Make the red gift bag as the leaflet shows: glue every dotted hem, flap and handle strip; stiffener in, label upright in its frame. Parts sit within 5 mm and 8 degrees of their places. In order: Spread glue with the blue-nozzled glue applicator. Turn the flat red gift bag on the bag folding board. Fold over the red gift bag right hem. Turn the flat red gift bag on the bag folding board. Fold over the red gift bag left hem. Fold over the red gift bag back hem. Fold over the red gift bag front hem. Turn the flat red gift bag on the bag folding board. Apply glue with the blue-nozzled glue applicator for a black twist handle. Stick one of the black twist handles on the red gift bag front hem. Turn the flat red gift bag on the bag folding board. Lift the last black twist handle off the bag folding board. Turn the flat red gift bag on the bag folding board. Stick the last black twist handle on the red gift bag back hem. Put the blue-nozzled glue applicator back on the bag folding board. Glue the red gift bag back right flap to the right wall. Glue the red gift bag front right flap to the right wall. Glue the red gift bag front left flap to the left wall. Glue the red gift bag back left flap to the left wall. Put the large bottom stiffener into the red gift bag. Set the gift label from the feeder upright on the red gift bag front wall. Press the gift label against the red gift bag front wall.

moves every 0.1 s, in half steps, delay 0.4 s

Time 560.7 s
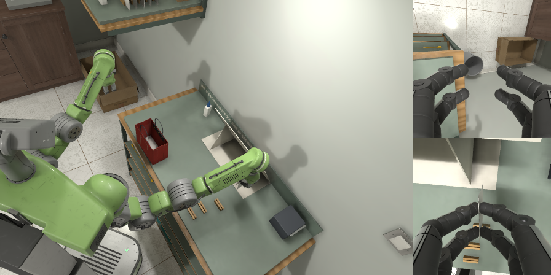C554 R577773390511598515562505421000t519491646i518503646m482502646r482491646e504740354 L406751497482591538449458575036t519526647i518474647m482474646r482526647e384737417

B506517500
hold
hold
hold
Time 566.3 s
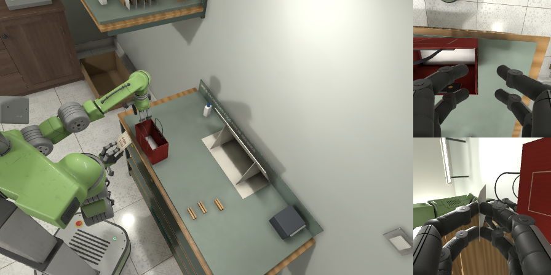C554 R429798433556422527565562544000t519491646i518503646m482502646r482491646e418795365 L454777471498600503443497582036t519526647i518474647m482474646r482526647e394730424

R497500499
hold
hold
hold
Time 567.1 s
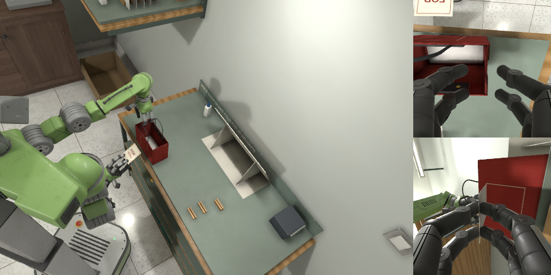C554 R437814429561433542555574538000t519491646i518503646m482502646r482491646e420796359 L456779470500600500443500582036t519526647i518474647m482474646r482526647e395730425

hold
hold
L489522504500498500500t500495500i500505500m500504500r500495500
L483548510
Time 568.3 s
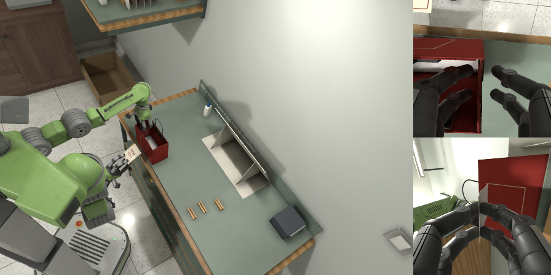C554 R437814429561433542555574538000t519491646i518503646m482502646r482491646e420796359 L454797472500600500442500582023t519519647i518481647m482480646r482520647e393741425

Lt500502501
hold
hold
Lt500495500i500505500m500505500r500495500
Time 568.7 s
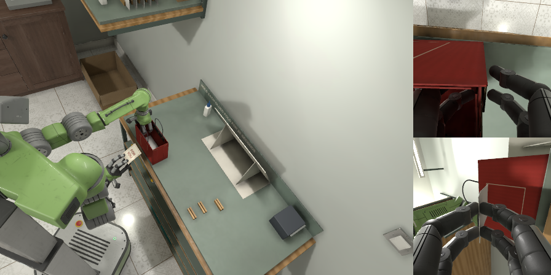C554 R437814429561433542555574538000t519491646i518503646m482502646r482491646e420796359 L454806472500600500442500582013t519515645i518486645m482485645r482514645e393746425

Lt500495500
Lt500495500i500506500m500505500r500494500
Lt500495500i500506500m500505500r500494500
Lt500495500i500506500m500505500r500495500
Lt500495500i500506500m500505500r500494500
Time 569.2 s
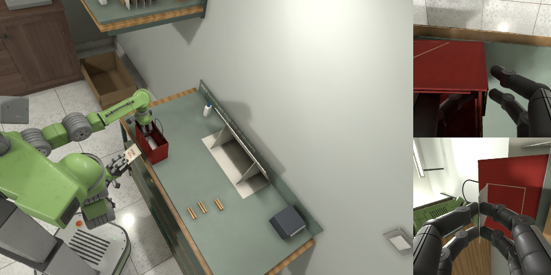C554 R437814429561433542555574538000t519491646i518503646m482502646r482491646e420796359 L454806472500600500442500582018t519517646i518483647m482483647r482517647e393747425

Lt500495500i500506500m500505500r500494500
Lt500499500i500503499m500502499r500498499
Lt500491495i500515492m500514493r500486492
Lt500483490i500527484m500526485r500474484
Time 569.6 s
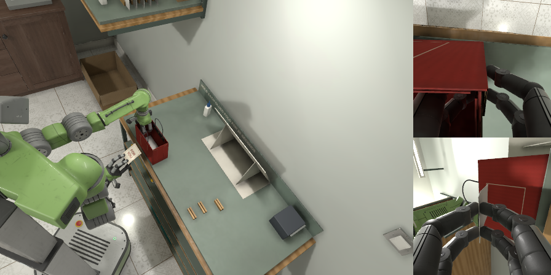C554 R437814429561433542555574538000t519491646i518503646m482502646r482491646e420796359 L454806472500600500442500582003t519510646i518490647m482490647r482510647e393747425

Lt500477486i500533478m500532479r500468479
Lt500478487m500531480
hold
hold
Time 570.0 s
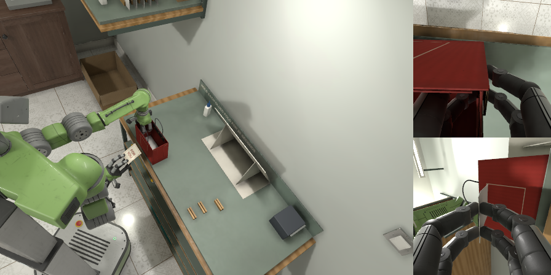C554 R437814429561433542555574538000t519491646i518503646m482502646r482491646e420796359 L454806472500600500442500582000t519508647i518493647m482492647r482507647e393747425

hold
Rt499510495
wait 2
L497500499
L497502499
L497502499
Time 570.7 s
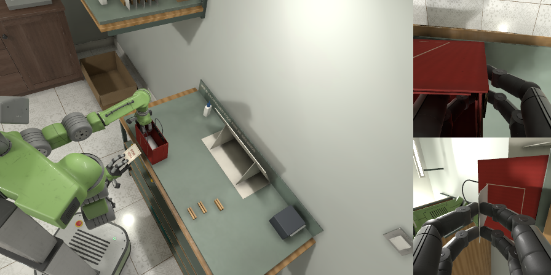C554 R437814429561433542555574538000t518491646i518503646m482502646r482491646e420796359 L454806472500600500442500582000t519507646i518493646m482493646r482506646e393747425

L496504497
hold
hold
R507494508503498496500
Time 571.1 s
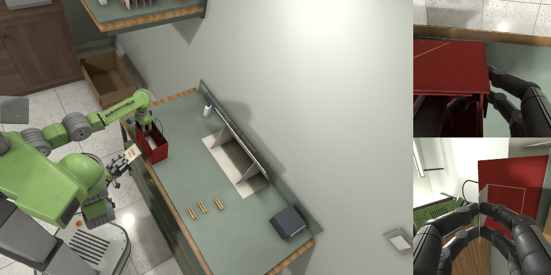C554 R437814429561433542555574538000t518492646i518503646m482502646r482491646e420796359 L454806472500600500442500582000t519507646i518494646m482493646r482506646e393747425

R514490517504498495500
R519488522504500495500
R519488522503500494500
R516488521505500493500
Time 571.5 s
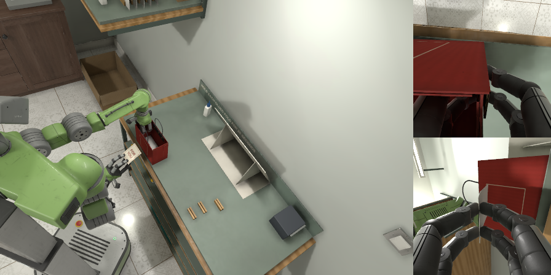C554 R437814429561433542555574538000t518492646i518503646m482502646r482491646e420796359 L454806472500600500442500582000t519507646i518494646m482493646r482506646e393747425

R518490520505500493500
R523500521
R528510521501500497500e506508531 Le500500500
R527514519
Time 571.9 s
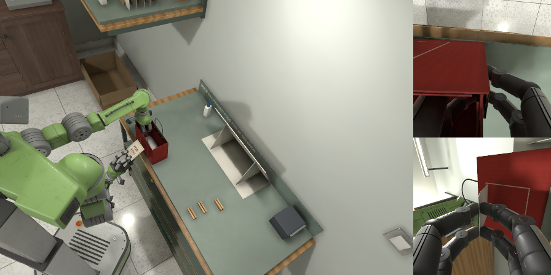C554 R441812434558429540559570541000t518492646i518503646m482502646r482491646e420795364 L454806472500600500442500582000t519507646i518494646m482493646r482506646e393747425

R522512515499500503500
R511504508
hold
hold
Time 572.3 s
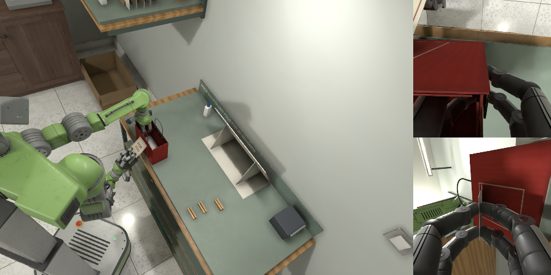C554 R446812438555426538561567542000t518492646i518503646m482502646r482491646e421796370 L454806472500600500442500582000t519506646i518494646m482493646r482506646e393747425

hold
hold
R500500504497500504500
R503500510494500506500e501494493
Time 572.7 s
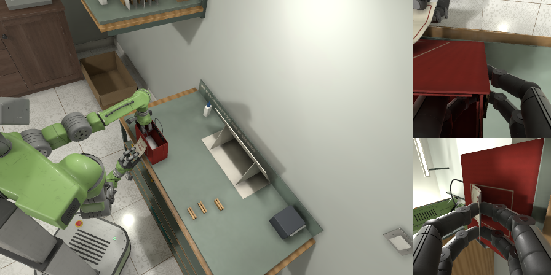C554 R449814440556427538560568542000t518492646i518503646m482502646r482491646e422796373 L454806472500600500442500582000t519506646i518494646m482493646r482506646e393747425

R507498508493500508500e503496485
R507498505492500511500e502494478 Le503508501
R506496503492500514500
R505496504490500515500
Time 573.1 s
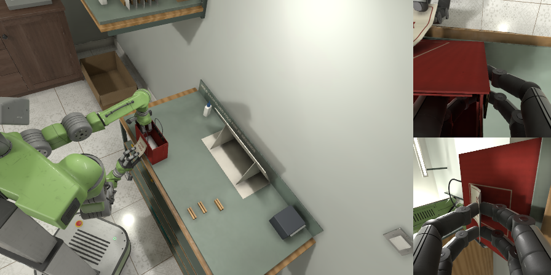C554 R449814441557428540559570541000t518492646i518503646m482502646r482491646e421796372 L454806472500600500442500582000t519506646i518494646m482493646r482506646e393747425

R504496503488500516500
R504494503486500517500
R501494502487500518500
R500494500487500518500t501509496i499488494m499488494r499512495
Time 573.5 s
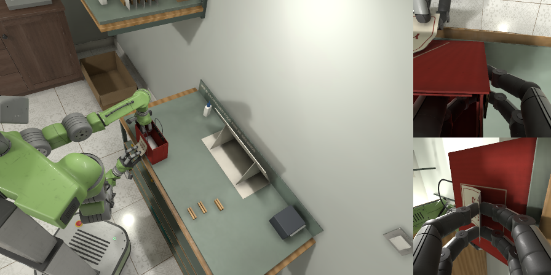C554 R451814442563436544552577536000t518492646i518503646m482502646r482491646e422794368 L454806472500600500442500582000t519506646i518494646m482493646r482506646e393747425

R500496500
R500498500497500504500
R498498501 L499504498
hold
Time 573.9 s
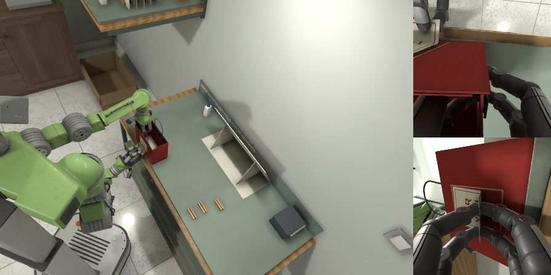C554 R452813443571449549542586529000t518492646i518503646m482502646r482491646e422790361 L454806472500600500442500582000t519507646i518494646m482493646r482506646e393747425

Lm500530481r500470481
Rt500497499i500502502m500503502r500498500
Ri500503502m500504502
Rt500497499i500504502m500505502r500498500
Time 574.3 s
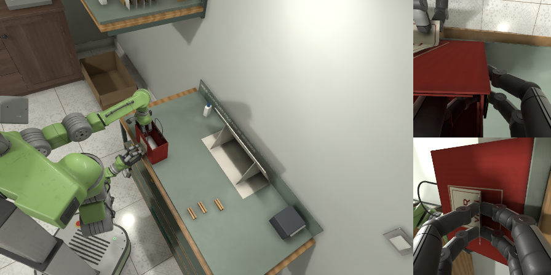C554 R452813443573453550538588526000t519492646i518503646m482502646r482491646e423789359 L454806472500600500442500582000t519507646i518494646m482493646r482506646e393747425

Rt500496499i500505501m500505502r500497499 L496504497
Rt500495500i500505501m500502501
Rt500494501i500503501m500499500
Rt500493502i500500501r500497500
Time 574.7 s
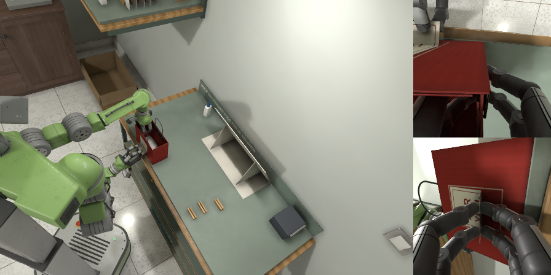C554 R452813443573453550539588527000t519489645i518504647m482505648r482489646e423789359 L454806472500600500442500582000t519506646i518494646m482493646r482506646e393747425

R499498498t500493501i500497500r500497500
Rt500494500r500497500
Rt500494500i500496499r500496500
Rt500493500i500496498r500496500
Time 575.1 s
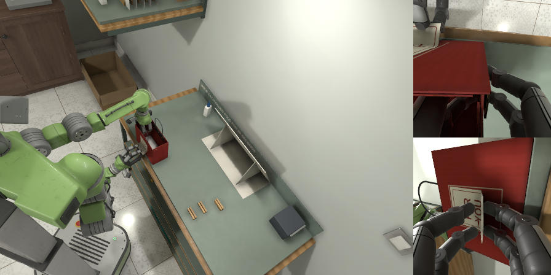C554 R452813443573453550539588527009t519483645i518508648m482507649r482486645e423789359 L454806472500600500442500582000t519506646i518494646m482493646r482506646e393747425

Rt500493500r500496500
Rt500494500i500499499r500496501
Rt500496500i500501500r500495501
Ri500504501
